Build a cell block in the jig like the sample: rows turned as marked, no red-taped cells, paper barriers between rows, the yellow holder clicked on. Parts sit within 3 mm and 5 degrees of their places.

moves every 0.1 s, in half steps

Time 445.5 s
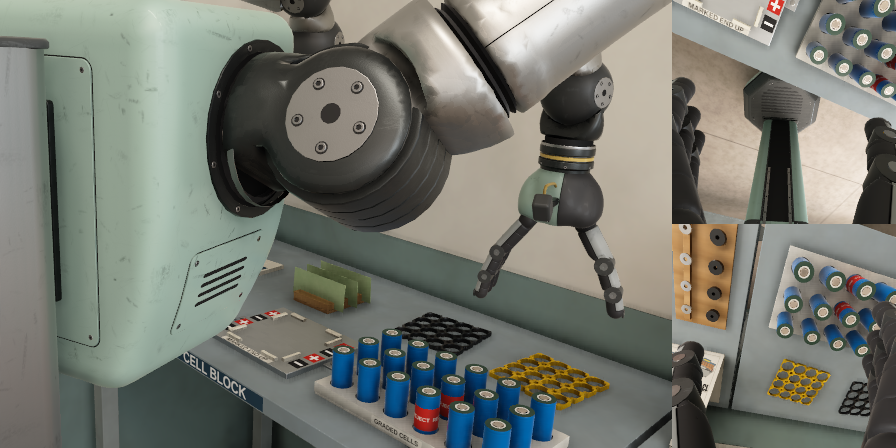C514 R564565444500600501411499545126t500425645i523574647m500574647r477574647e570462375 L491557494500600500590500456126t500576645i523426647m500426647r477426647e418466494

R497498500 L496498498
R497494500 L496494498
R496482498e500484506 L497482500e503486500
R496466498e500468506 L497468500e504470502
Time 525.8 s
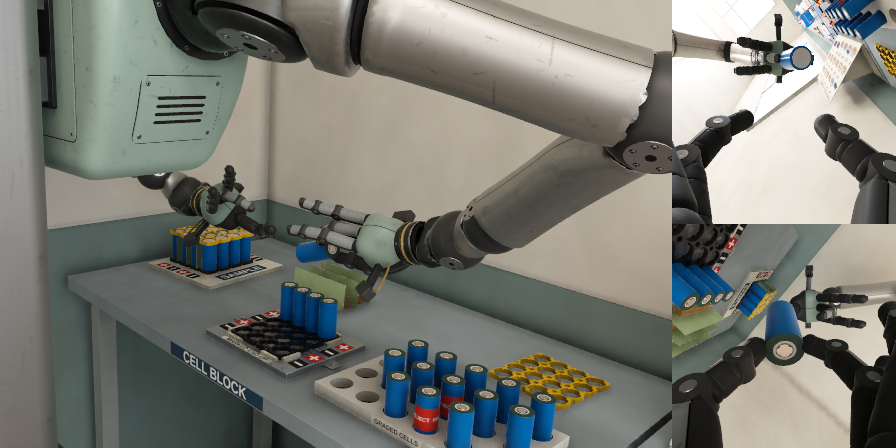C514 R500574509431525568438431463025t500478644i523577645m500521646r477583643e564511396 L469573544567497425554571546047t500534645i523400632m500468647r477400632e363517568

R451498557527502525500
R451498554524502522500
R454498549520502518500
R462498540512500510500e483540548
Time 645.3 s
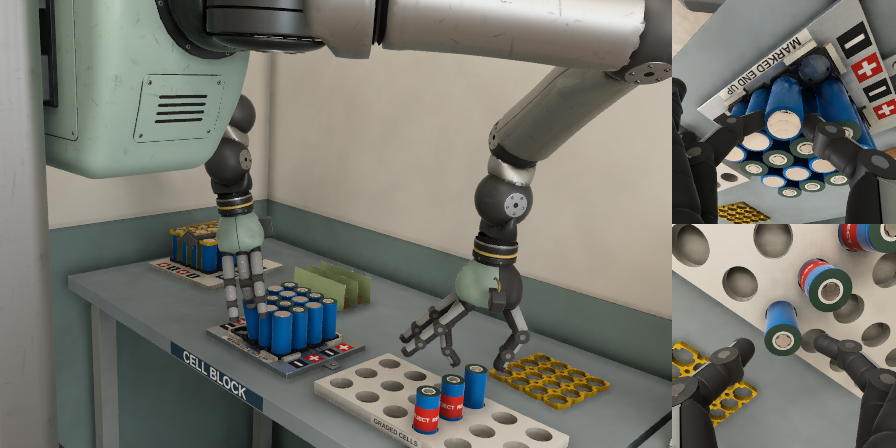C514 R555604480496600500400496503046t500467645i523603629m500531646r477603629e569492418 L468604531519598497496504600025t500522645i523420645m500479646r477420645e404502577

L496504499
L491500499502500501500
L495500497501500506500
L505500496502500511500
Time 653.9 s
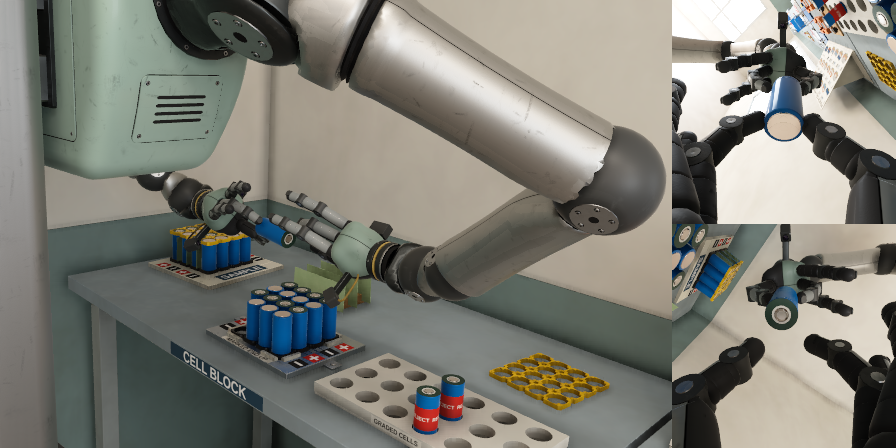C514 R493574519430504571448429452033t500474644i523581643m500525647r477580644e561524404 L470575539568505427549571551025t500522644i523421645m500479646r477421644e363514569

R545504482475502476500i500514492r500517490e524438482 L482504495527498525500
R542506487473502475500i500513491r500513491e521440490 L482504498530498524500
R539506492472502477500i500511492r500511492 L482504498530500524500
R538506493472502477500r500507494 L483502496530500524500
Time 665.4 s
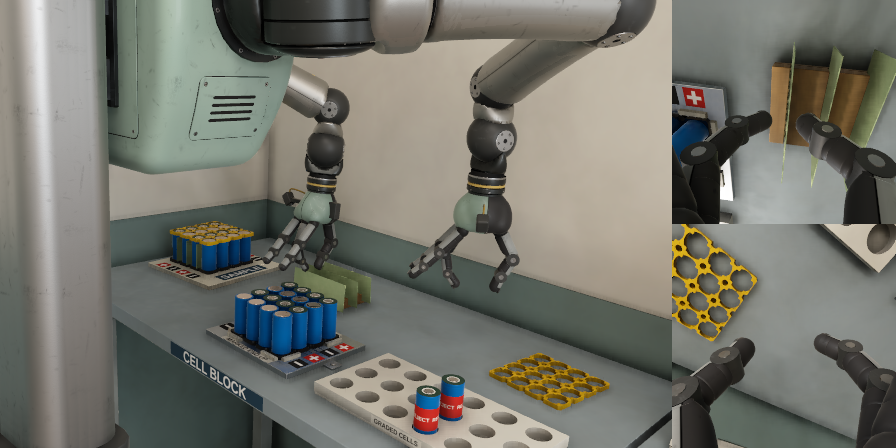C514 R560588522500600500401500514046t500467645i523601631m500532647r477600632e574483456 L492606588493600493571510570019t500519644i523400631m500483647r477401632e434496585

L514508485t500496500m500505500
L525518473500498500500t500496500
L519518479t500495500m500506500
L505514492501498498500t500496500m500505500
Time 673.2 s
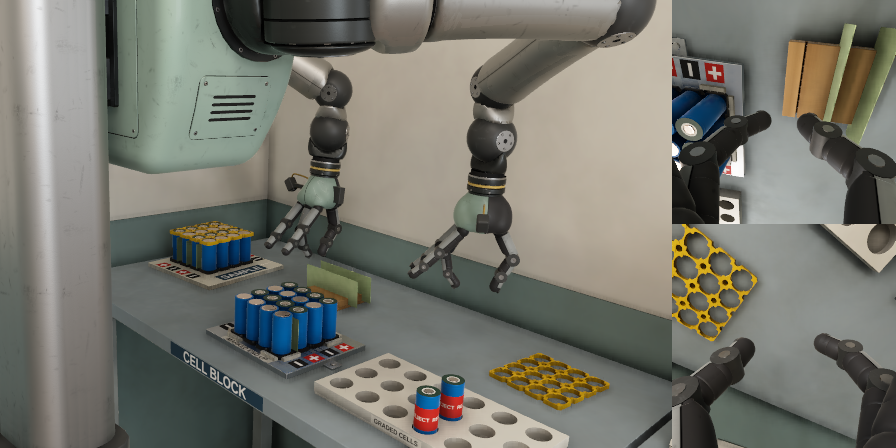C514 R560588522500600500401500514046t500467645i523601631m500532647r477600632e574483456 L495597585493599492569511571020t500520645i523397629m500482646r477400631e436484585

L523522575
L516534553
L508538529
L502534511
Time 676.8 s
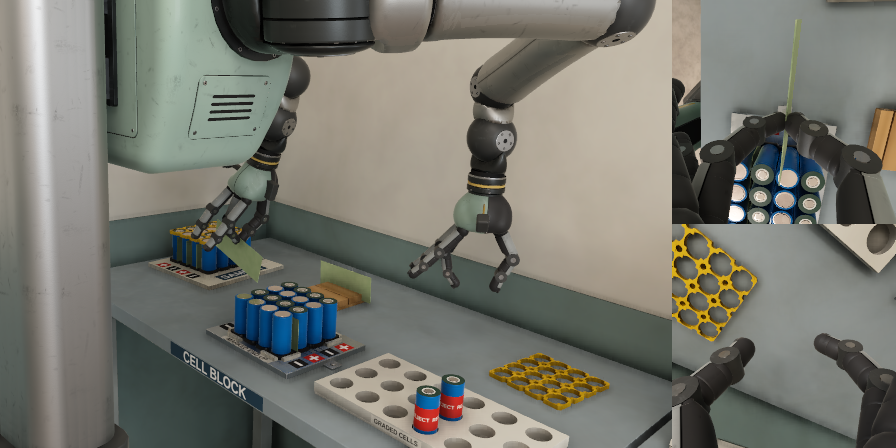C514 R560588522500600500401500514046t500467645i523601631m500532647r477600632e574483457 L457588564473595514569509572000t500509645i523421644m500496646r477415642e430472585

L491532480
L502520489
hold
L499498497
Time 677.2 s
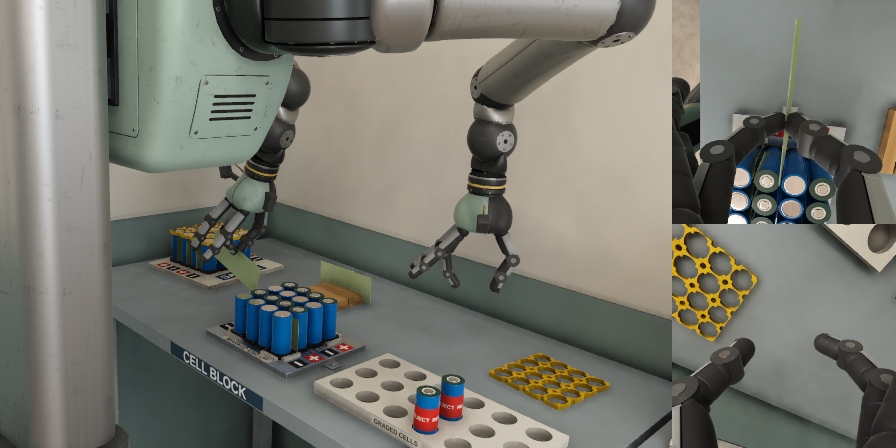C514 R560588522500600500401500514046t500467645i523601631m500532647r477600632e574483457 L458592563473595514569509572000t500509645i523423645m500496646r477415642e433475585

hold
L499500497
L507502493498500503500
L516504486496498507500
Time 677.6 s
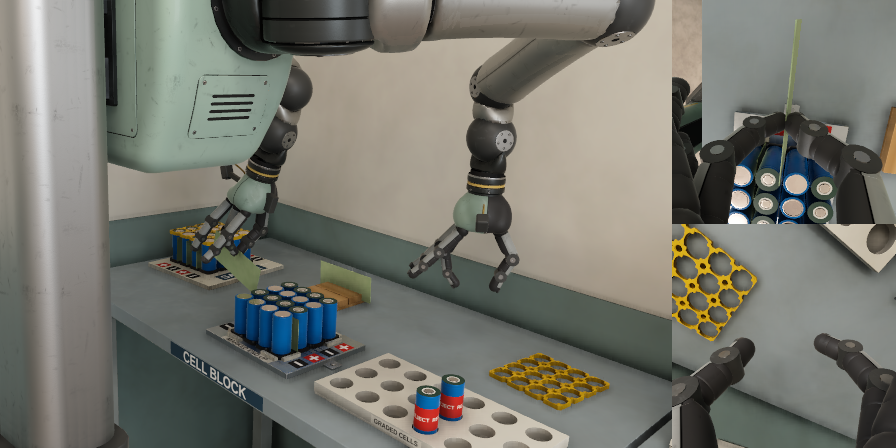C514 R560588522500600500401500514046t500467645i523601631m500532647r477600632e574483457 L458592562471595513569511572000t500509645i523423645m500496646r477415642e434476585

L524506478497498505500
L527508470
L527508465498500499500
L530506465498500496500
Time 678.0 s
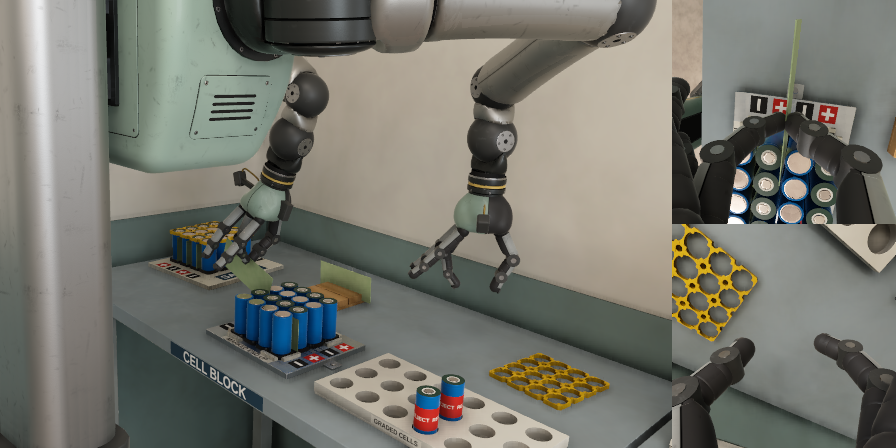C514 R560588522500600500401500514046t500467645i523601631m500532647r477600632e574483457 L465594555470595511568513572000t500509645i523423645m500496646r477414642e442479582

L531508463496500495500
L533510464493500493500
L534510462491500492500
L533512464491500492500
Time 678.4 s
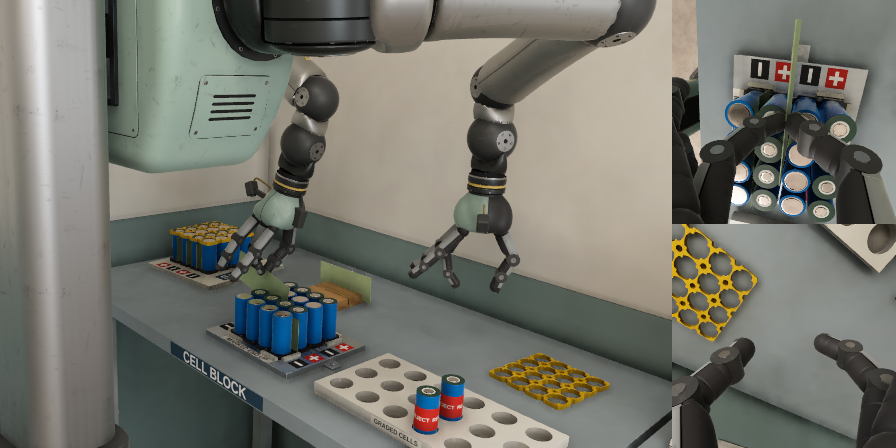C514 R560588522500600500401500514046t500467645i523601631m500532647r477600632e574483457 L473596547474597506569514571000t500509645i523423645m500496646r477414642e446482580

L533512464489500488500
L532514466487500487500e500512500
L527514470487500487500
L522512474487500487500
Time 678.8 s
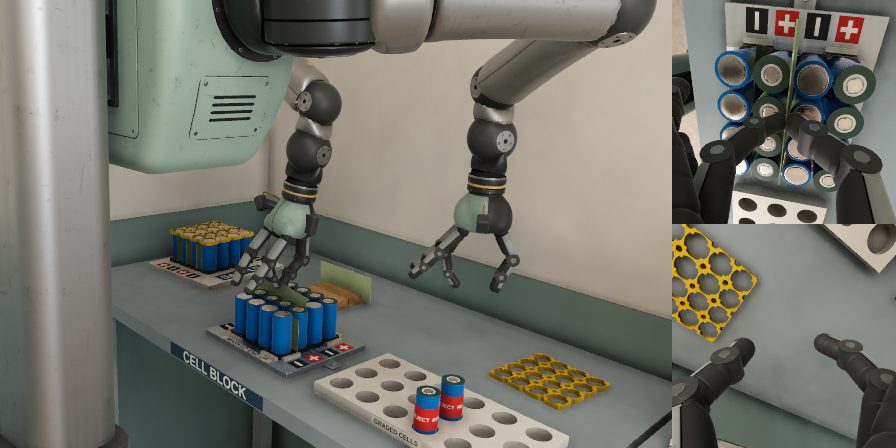C514 R560588522500600500401500514046t500467645i523601631m500532647r477600632e574483456 L480600540483599497570514570000t500509645i523423645m500496646r477414642e447485580

L516510479489500488500
L511508486492500490500
L505504492494500494500
L501502496
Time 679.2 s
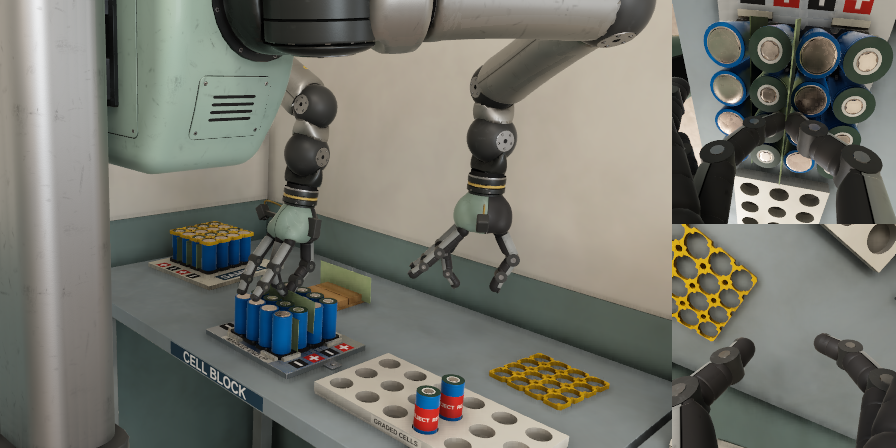C514 R560588522500600500401500514046t500467645i523601631m500532647r477600632e574483456 L482601537489599491571514569000t500509645i523423645m500496646r477414642e444488582

L499500497
hold
hold
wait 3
L499498502
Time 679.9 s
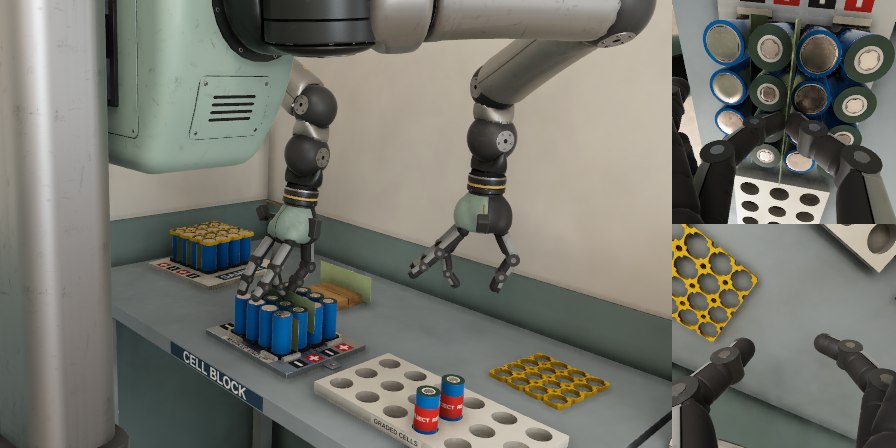C514 R560588522500600500401500514046t500467645i523601631m500532647r477600632e574483456 L483602537489599491571514569000t500509645i523423645m500496646r477414642e444488582

hold
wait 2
Lt500496498m500506497r500499499
L498496499t500501500m500501500r500499500
Lm500499500
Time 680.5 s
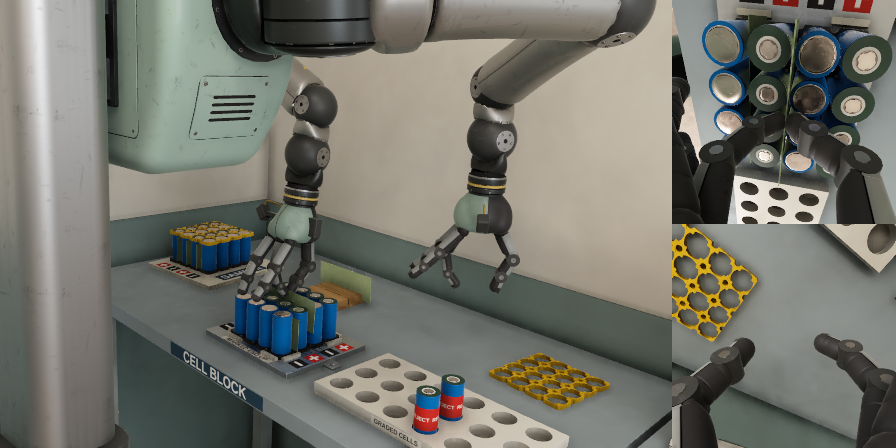C514 R560588522500600500401500514046t500467645i523601631m500532647r477600632e574483456 L483601537489599491571514569000t500509645i523423645m500495646r477415643e444488582

Lt500501500
Lt500501500
Lt500501500i500498499m500499500
Lt500505500i500497499m500495500
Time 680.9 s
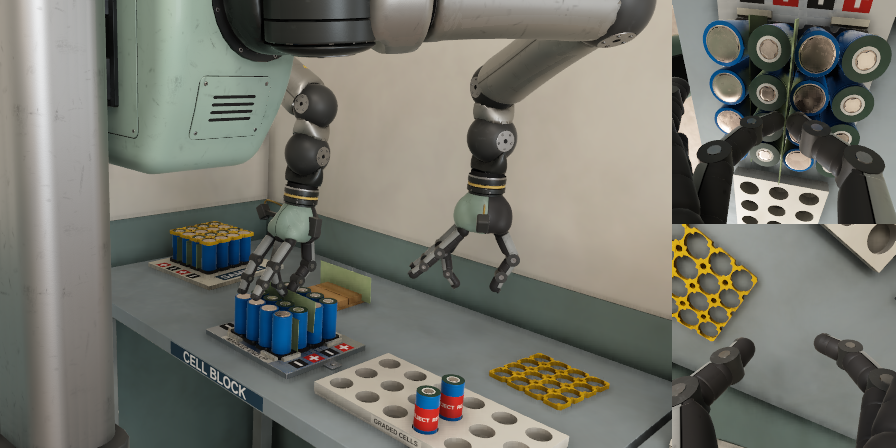C514 R560588522500600500401500514046t500467645i523601631m500532647r477600632e574483456 L483601537489599491571514569001t500511645i523422645m500493647r477414641e444487582

Lt500508500i500487493m500488499r500491494
Lt500509500i500484490r500489492
L498498499t500506500i500483489m500493500
L498488499t500503500i500487491r500495496
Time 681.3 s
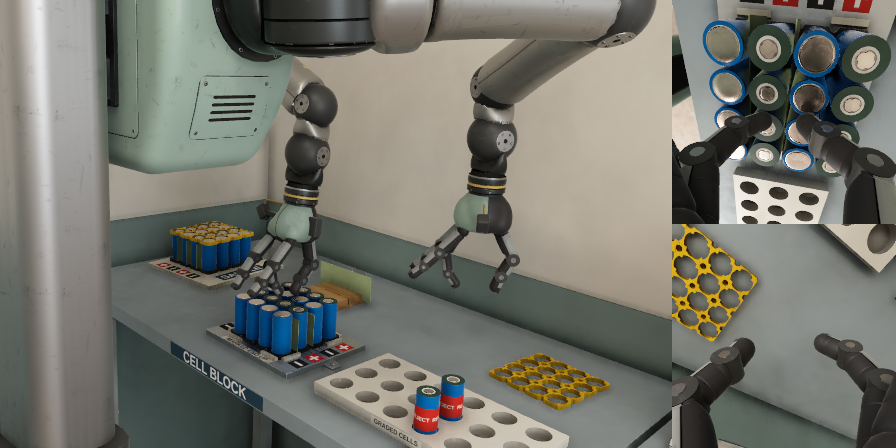C514 R560588522500600500401500514046t500467645i523601631m500532647r477600632e574483456 L483601537489599491571514569019t500519645i523405635m500482646r477406636e444487582

L499476502i500491493r500496496
L503464514i500495496
L508462532r500496497
L519476562501500498500i500497497r500495496
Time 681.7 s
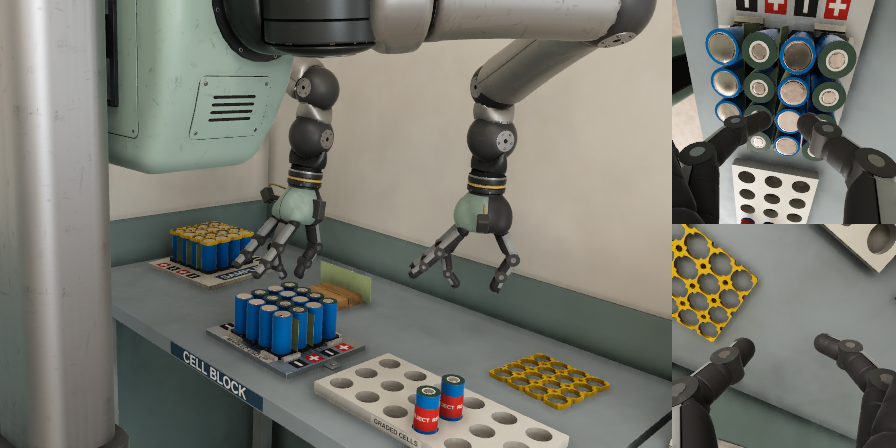C514 R560588522500600500401500514046t500467645i523601631m500532647r477600632e574483456 L485594543489599491571514569020t500520645i523399630m500482646r477404635e441483583

L527494587i500498498r500496497
L531502599501498498500r500496497e494492501
L533506600i500498498r500496496e499492502
L533506600502498497500
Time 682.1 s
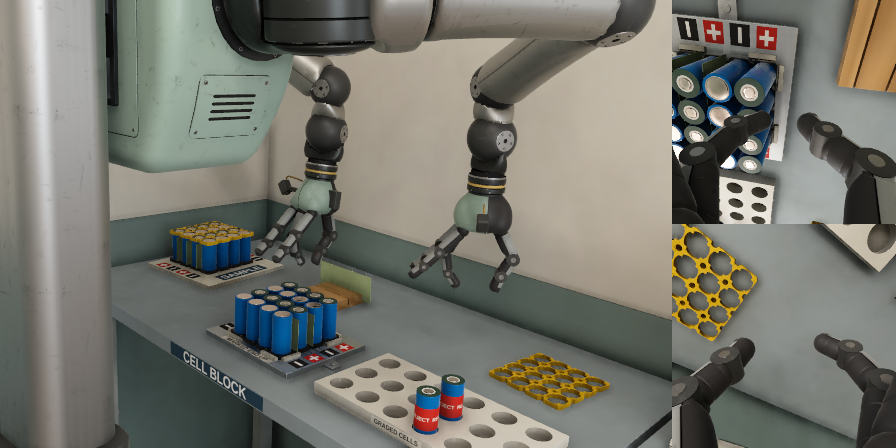C514 R560588522500600500401500514046t500467645i523601631m500532647r477600632e574483457 L491594562490599491571513570020t500520645i523399631m500482646r477401632e439481584

L532506597r500496496
L531506599502498497500r500497498
L532506597
L532506597504498498500r500496496e532530487
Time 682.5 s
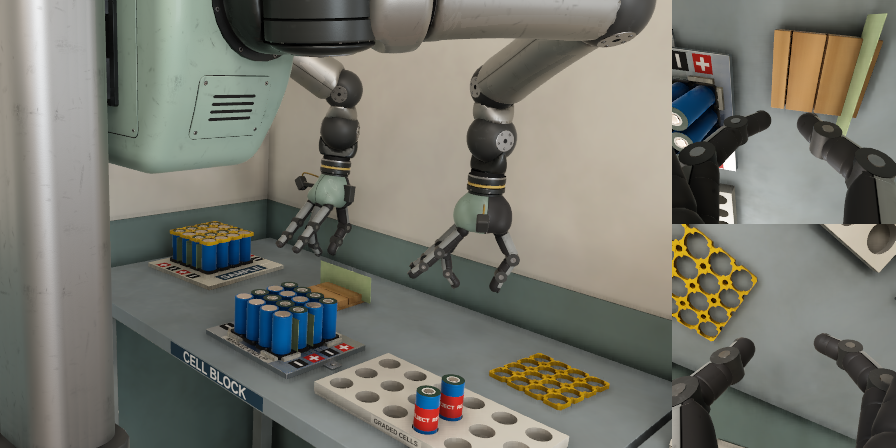C514 R560588522500600500401500514046t500467645i523601631m500532647r477600632e574483456 L500596587493599492570511571020t500520645i523399631m500482646r477399631e442483582

L531508592r500498498
L525520576
L518532557e546554473
L509540530e537556476
